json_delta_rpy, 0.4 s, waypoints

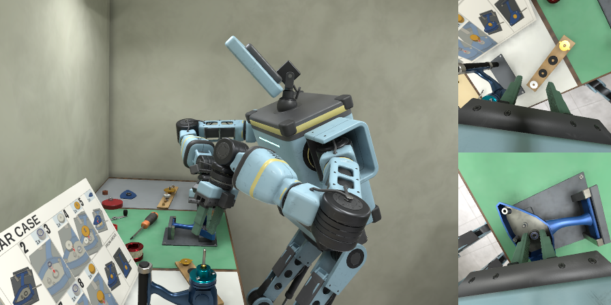R 367 -29 46, 6 18 -98, 92 -38 -1, 22. L 444 279 167, 29 2 -96, -81 -53 -25, 50. Base. Camera 660 1098 540, -30 -93 -19, -95 30 7

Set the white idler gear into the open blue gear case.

{"right": {"position": {"x": 9.0, "y": -37.4, "z": 45.6}, "rotation": {"roll": -1.8, "pitch": -3.7, "yaw": -0.9}, "grip": 0.24}, "left": {"position": {"x": 0.0, "y": 0.0, "z": -0.1}}}
